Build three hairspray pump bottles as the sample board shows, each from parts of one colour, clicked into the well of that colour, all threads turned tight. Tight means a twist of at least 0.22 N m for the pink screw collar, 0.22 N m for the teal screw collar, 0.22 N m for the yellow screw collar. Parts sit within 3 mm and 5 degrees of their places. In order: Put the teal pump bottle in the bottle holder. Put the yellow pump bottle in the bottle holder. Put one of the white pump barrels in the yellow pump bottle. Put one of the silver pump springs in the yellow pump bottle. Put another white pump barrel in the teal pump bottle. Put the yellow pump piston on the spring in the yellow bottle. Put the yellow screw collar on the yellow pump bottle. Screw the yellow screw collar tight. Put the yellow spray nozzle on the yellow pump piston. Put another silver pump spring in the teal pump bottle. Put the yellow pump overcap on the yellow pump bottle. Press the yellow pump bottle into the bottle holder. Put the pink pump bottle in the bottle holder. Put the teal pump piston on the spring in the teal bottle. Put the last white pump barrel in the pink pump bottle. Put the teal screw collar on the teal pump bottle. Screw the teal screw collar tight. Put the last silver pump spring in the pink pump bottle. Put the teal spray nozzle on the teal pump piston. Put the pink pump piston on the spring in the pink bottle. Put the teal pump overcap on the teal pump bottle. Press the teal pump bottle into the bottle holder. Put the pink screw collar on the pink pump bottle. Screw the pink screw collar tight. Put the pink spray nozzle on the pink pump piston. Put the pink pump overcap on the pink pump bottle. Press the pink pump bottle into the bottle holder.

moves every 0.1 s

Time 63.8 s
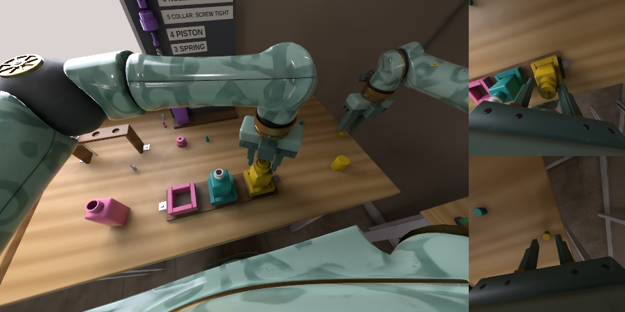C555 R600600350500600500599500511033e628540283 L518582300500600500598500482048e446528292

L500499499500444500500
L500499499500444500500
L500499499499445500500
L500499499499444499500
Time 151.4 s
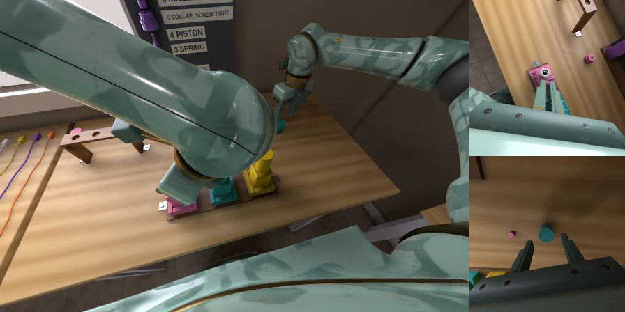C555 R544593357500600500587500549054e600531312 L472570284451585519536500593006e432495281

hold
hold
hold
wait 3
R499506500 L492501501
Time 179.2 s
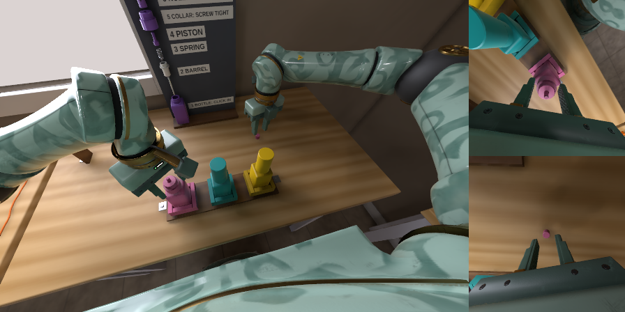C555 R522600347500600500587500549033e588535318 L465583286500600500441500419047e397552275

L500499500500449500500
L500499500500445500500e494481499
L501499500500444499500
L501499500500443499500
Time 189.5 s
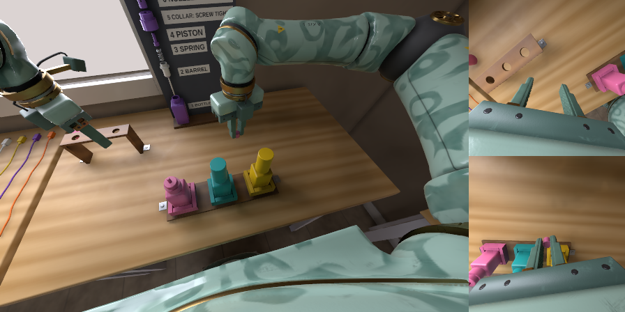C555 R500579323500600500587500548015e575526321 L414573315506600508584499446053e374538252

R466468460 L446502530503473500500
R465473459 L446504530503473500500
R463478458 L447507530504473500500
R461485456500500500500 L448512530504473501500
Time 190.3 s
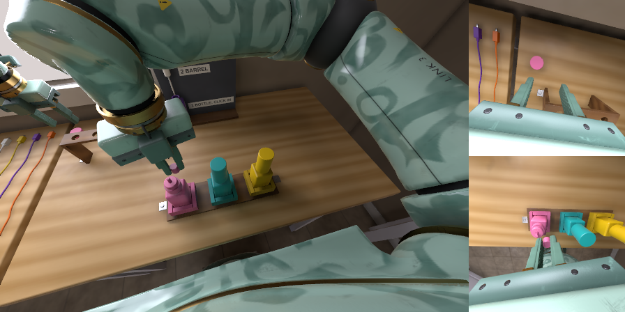C555 R469566287500600500587500549015e536518318 L369583340497598517597499524053e379541259

R488506486 L468520519503481502500
R496505494 L483521511502488502500
L494522504501494502500
L499514501
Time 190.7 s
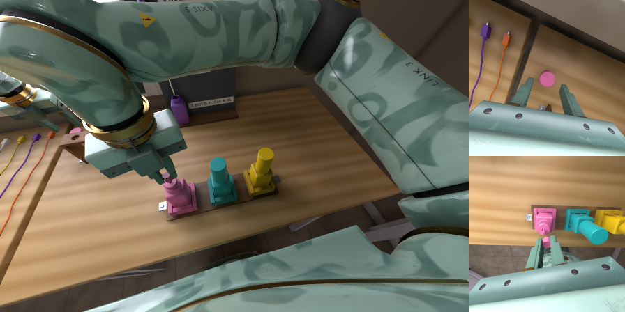C555 R467568285500600500588500548015e532520317 L361592344492598518592500539053e384544264

hold
L502500501501500500500
hold
R500500500
L500499499
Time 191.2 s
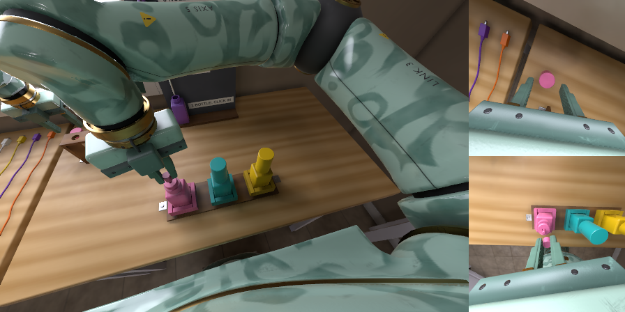C555 R467568285500600500588500548015e532520317 L362593344492598518592500540053e384545264

hold
hold
hold
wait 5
R497501502
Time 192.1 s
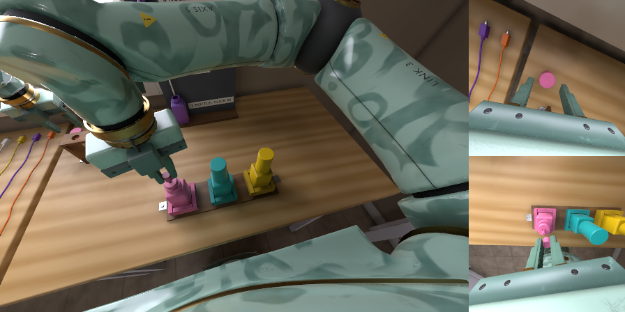C555 R467568285500600500587500548015e532520317 L362593344492598518592500540053e384545264

R494503505
R494504504
R496504502
R499504500
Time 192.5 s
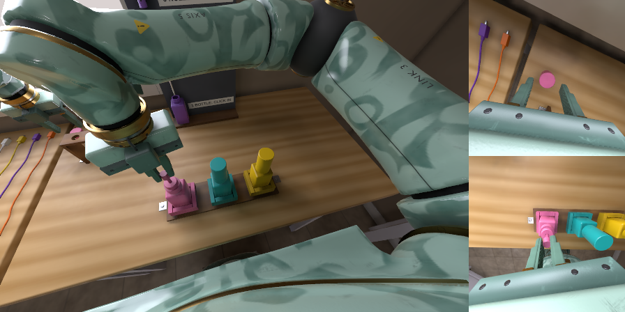C555 R464570287500600500587500548015e531521316 L362593344492598518592500540053e384545264

R500505500
R500506500
R500507500
R500507499
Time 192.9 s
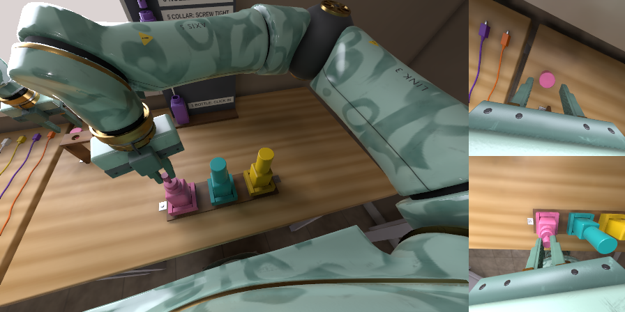C555 R464572287499600500587500548015e531522317 L362593344492598519592500540053e384545264

R501510499
R501512500
R501514500
hold
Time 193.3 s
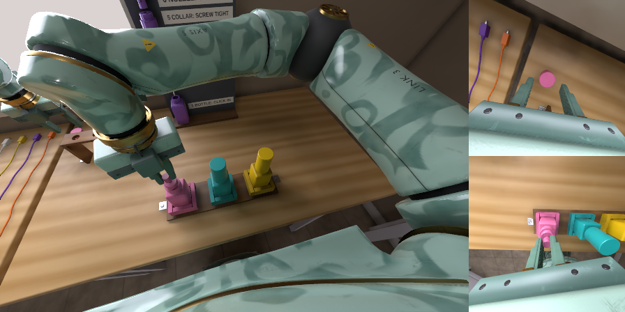C555 R464574287499600500587501548015e531523317 L362593344492598519592500540053e384545264

hold
R501507500
R501504500
hold
R501504500500500499500
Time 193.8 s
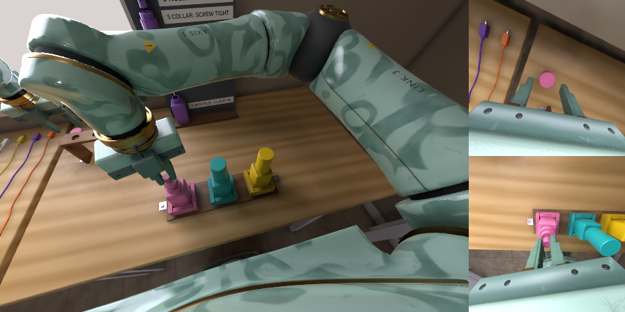C555 R464574287499600500587501548014e531523317 L362593344492598518592500540053e384545264

hold
hold
R501502500 L500505502
R501500500500500500519 L500510504
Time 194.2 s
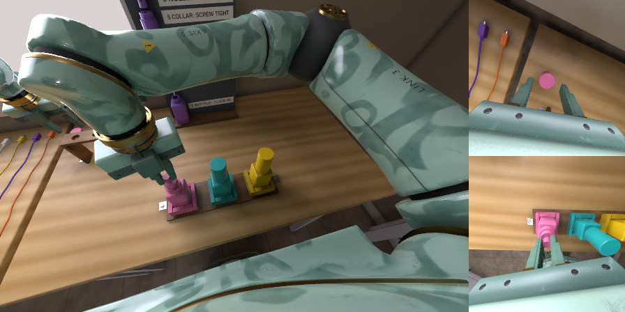C555 R464574287500600500587500549017e531523317 L362594345492598519592500540053e384545265

R500499500 L500515503
R500499499 L500518501
L500517499
L500513499
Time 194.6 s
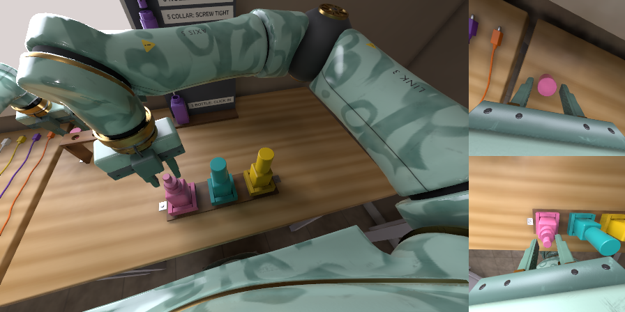C555 R464574287500600500587500548033e531523317 L361601345492598518592500540053e386548266

L501508499
R501498500 L501504500500500500460
R502487500 L500501500500500500460
R506476501 L500500500500500500465
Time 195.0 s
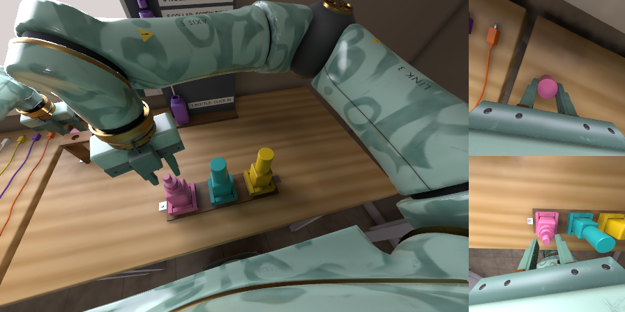C555 R465570287500600500587500548033e531521316 L362603346493598518592500540035e386549266

R519474504 L500501499
R535479508
R550486512
R559493514 L501498499
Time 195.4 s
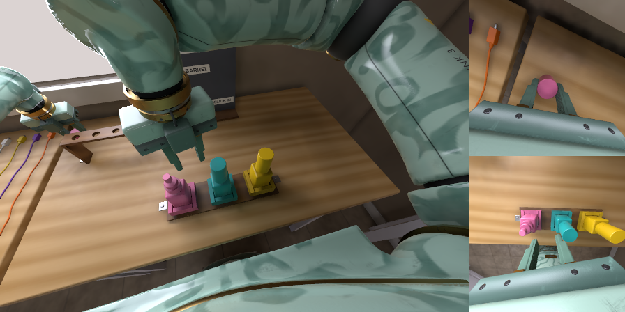C555 R482562291499600500587501548033e545516320 L362603345492598518592500540035e386549266

R561497515 L502487499
R562498515e564504500 L507473498
R563499514e566506494 L520463494500501500500
R563501514 L534458490500502500500
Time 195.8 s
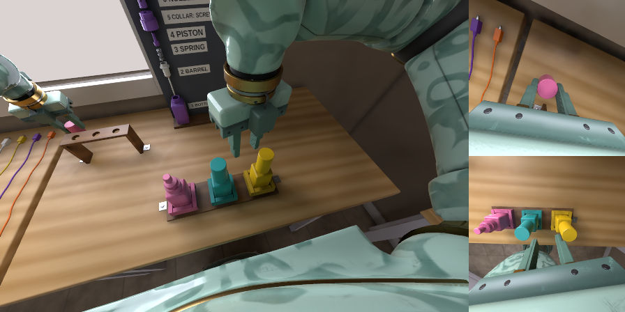C555 R509561298499600500587501548033e574518320 L368591344492598519592500539035e383546263

R562503514 L541456487500502500500e486483486
R562505514 L544456486
R560510514 L545457485499502499500
R557514513 L547459483499503499500
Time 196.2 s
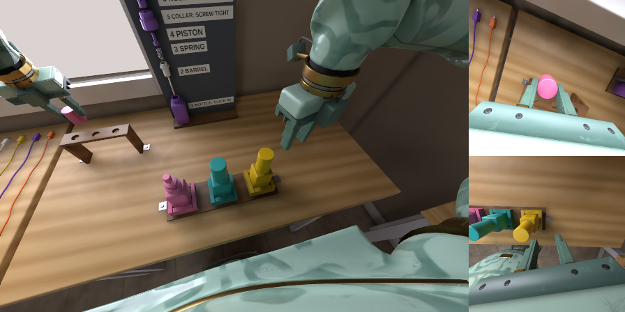C555 R535565305499600500587501548033e604521308 L387573337492598519593500536035e378538258

R544514510 L548464480
R530512507 L549470475499502499500
R515508504 L551478470499502499500
L552485466499502499500
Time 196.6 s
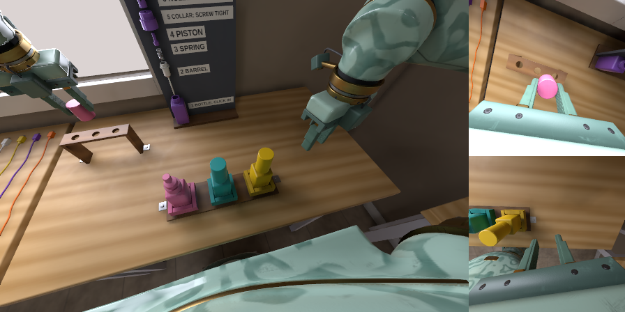C555 R546569308499600500587501549033e617525297 L408561326492598519594501533035e377530256

L551492464499502499500
L551497461499502499500
L552499460499502499500
L552499460499502499500
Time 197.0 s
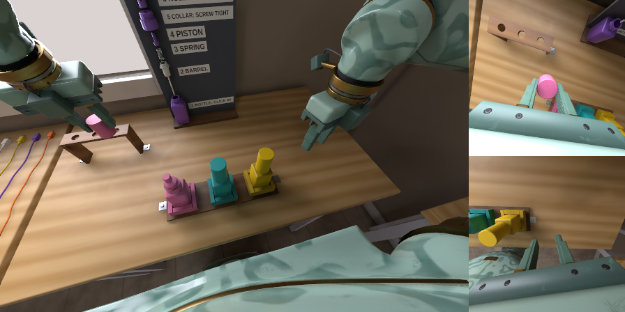C555 R546569308500600500587500548033e617525298 L430560309493598520595501531035e377524256

L551499461499502499500
L551500460499502499500
L552500459499503499500
L551499460
